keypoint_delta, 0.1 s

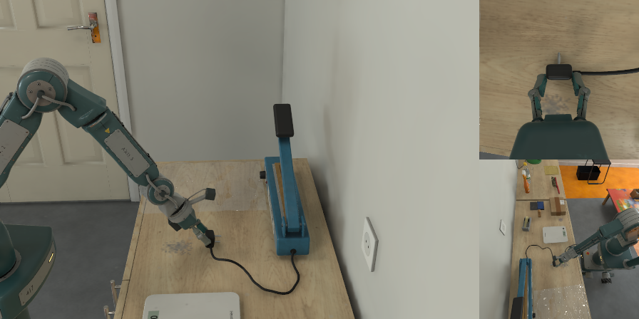R -99 871 1151, 55 82 13, 20 3 -98, 39. Base. Camera 916, 0 49 87, 100 1 0

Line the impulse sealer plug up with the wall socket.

R496469497519486499513489517 B500500500
